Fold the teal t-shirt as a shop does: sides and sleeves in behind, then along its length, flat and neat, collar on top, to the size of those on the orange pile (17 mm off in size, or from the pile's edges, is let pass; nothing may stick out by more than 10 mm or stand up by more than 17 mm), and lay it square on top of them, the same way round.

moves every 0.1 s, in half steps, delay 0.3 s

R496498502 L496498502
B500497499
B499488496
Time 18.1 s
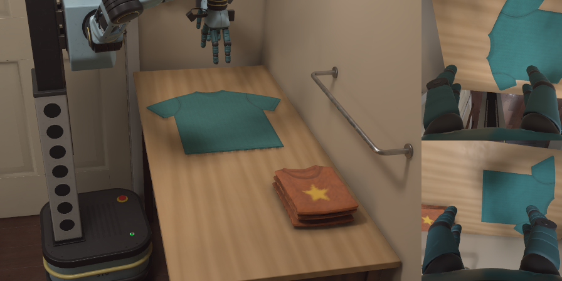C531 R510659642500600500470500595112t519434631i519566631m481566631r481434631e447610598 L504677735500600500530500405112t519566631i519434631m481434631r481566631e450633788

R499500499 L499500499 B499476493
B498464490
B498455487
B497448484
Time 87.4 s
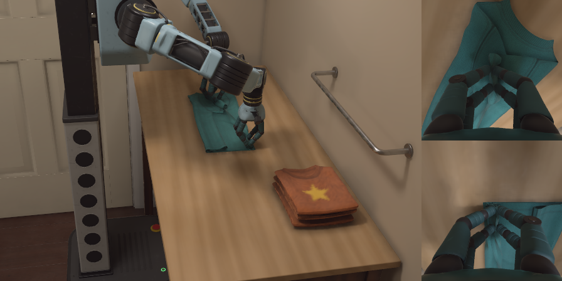C531 R540734640500600500402500482000t518500630i519516630m481515630r481499630e518647574 L510731710497600504573499568000t517507630i519491631m481497631r481511630e476643767

hold
hold
L500500500
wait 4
Lt501477486i500535475m500532475r500468479
Rt500513491i500473486m500474486r500521484 Lt501488493i500523486m500519486r500479488
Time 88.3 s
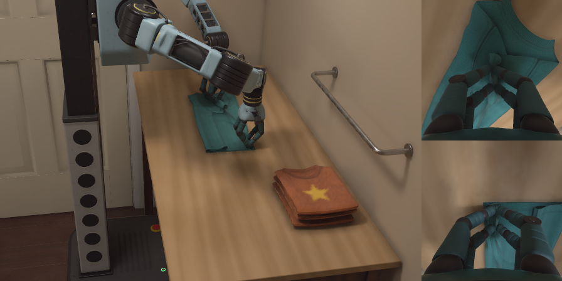C531 R540734640500600500402500482000t518499630i519516630m481515630r481499630e518647574 L510731710497600504573500568000t518508630i519491631m481497631r481512630e476643767

R496500499t500495498i500490496m500491496r500500496 L497500500499500499500t501510500i500496498m500491499r500504499
R494500498t500482501i500503501m500504501r500483501 Lt501524501i500475500m500472501r500522501
R491500498t500481501i500506501m500506501r500481501 L499498501t501528501i500470500m500466500r500527501
Rt500482502i500509502m500509502r500481502 L499498501499498499500t500522501
R493498499t500493501i500505501m500505501r500491501 L500498500497498497500t500510500i500488500m500486500r500511501
R493498499t500499500r500498500 Lt500503500r500503500
R493498499t500501500i500499500m500499500 L499498501497500497500
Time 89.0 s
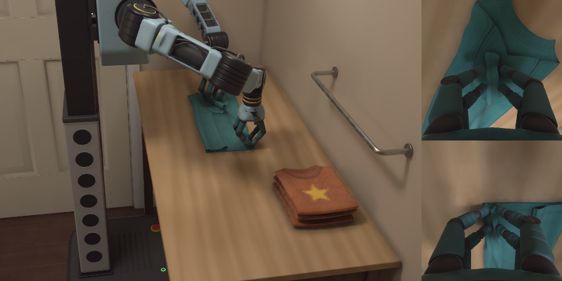C531 R540734640500600500402500482018t518483631i519517630m481517630r481485631e518647574 L510732710497600503573500568043t519531631i519471631m481472631r481530631e476643767

R491500498t500504498i500493498m500493498r500507498 L499498501
Rt500507498i500488497m500488497r500512497
R491500498 L500498500499500499500
Ri500494498m500494498r500506498 L500498500497500497500
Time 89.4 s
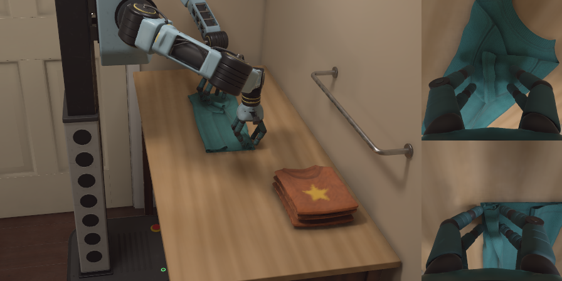C531 R539734639500600500402500482025t518479631i519520631m481520631r481479631e518647573 L510731710498600502573500569057t519537631i519464631m481463631r481536631e475643768

R493498499t500502500i500499500m500499500r500502500
Rt500500501i500501501m500501501r500499501
Rt500499501i500503502m500503502r500497502
R496500499
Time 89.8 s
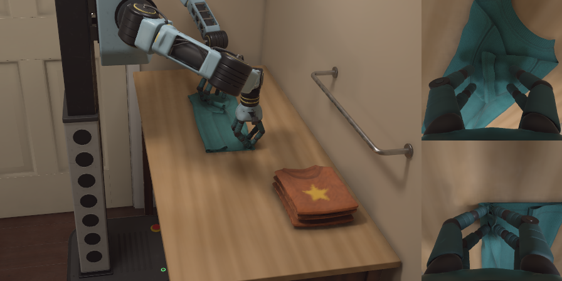C531 R538734639500600500402500482008t518485629i519510628m481510628r481490628e518647573 L510731710499600501573500569057t519537631i519464631m481463631r481536631e474643768

hold
Ri500502501
Rt500499501m500501501r500499501
Rr500498501
hold
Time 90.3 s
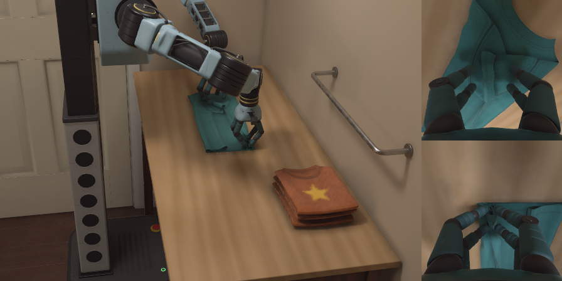C531 R537734639500600500402500482013t518484631i519513631m481513631r481486631e517647573 L510731710500600500573500569057t519537631i519464631m481463631r481536631e474643768

Rt500501500
Rr500501500
Rr500501500
R497498500500500503500t500498500i500503500m500502500r500498500 L499502499496500502500
R496498499500500506500t500495500i500507500m500506500r500494500 L500504497492500506500
R493496499499500510500t500493500i500509500m500509500r500491500 L501508496487500512500
R489496498498500514500m500508500 L502510494484500515500
R484496497498500517500 L501510490485500514500
R481498497497500519500 L499506486491500510500
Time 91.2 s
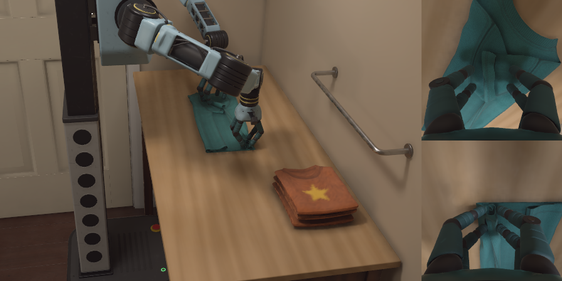C531 R537734639498600500402498482022t518480631i519518631m481518631r481482631e518647573 L510732710497600497573504569057t519537631i519464631m481463631r481536631e474643769

R480498496498500517500 L492502482
R478498494497500516500 L485500478
R476498494498500511500 L476500476
R474498496 L472500475
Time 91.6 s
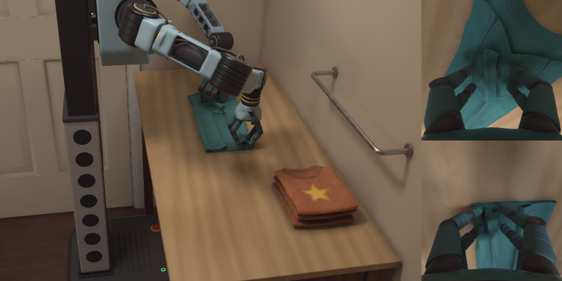C531 R534734639487599498402487482029t518477631i519522631m481523631r481477631e518647574 L510733707490599491572514568057t519537631i519464631m481463631r481536631e475644768

R473498495499500504500 L472500475
R473498495 L472498475
R473498495 L473498476
R473498495 L473498476
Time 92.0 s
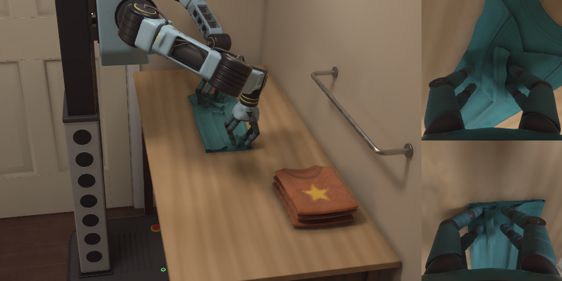C531 R530733638483599497403483482029t518477631i519523631m481523631r481477631e517648573 L506733704490599491572514568057t519537631i519464631m481463631r481536631e475645767

R476496494 L473498476
R477492496501500499500 L475498477
R480486496501500496500 L475496477e508500494
R483482495 L477494477
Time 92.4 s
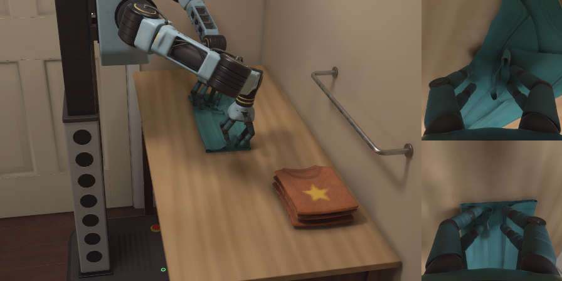C531 R527733637483599497403483482029t518477631i519523631m481523631r481477631e517648572 L503733700490599491572514568057t519537631i519464631m481463631r481536631e475646766

R484478497501500493500 L477490477500502497500
R487476497501500493500 L478484480
R489474498501500493500 L481480483503504497500
R489476498501500493500e500486492 L485476484504506496500
